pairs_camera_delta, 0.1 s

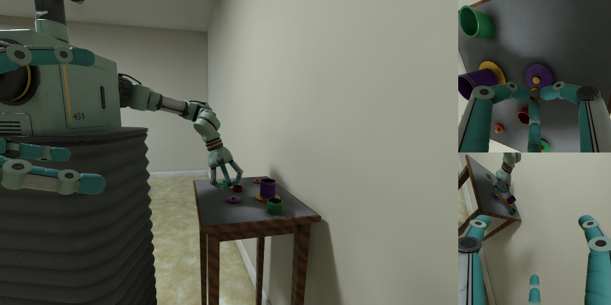R -176 -24 248, 68 3 74, 70 -33 -63, 142, tips 0 -82 147, 71 41 147, -71 41 147. L 5 124 797, 35 93 12, -76 36 -53, 16, tips 0 18 132, 14 -8 132, -13 -7 132. Camera 314, 1 -98 -17

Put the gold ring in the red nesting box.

R: position x=+0 y=+0 z=+0 | L: position x=+16 y=-10 z=+52 rotation rx=+2.5 ry=-0.7 rz=+1.3 grip=-3 thumb thumb_x=+0 thumb_y=-2 thumb_z=-1 index index_x=-1 index_y=+2 index_z=-1 middle middle_x=+0 middle_y=+1 middle_z=-1
